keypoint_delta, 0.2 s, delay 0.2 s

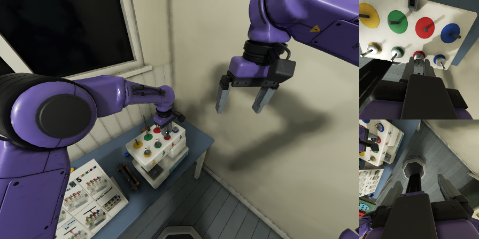R 160 199 261, 0 100 0, 100 0 3, 94. L -67 464 405, 0 100 0, 65 0 76, 26. Base. Camera 1466, 0 68 73, 100 0 0

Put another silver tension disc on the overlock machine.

R500500500 L500521500483500481518500521 B500500500
